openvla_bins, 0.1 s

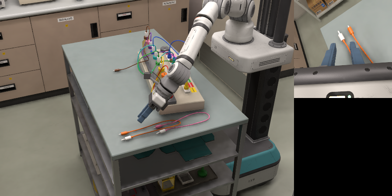R -22 76 1410, -63 74 24, 1 -30 95, 30. Base. Camera 924, -3 -83 -55

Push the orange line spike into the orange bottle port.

120 133 127 139 112 120 69 128 128 128
